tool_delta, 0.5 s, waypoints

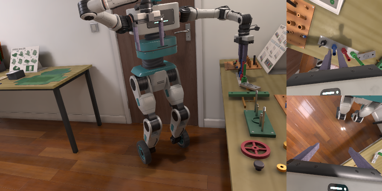R 14 188 1109, 0 100 0, 91 0 42, 128. L 610 406 1360, 0 100 0, 25 0 -97, 24. Base. Camera 1264, -5 39 92, 99 13 0

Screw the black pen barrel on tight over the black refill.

L502498456500500494500 B500500500
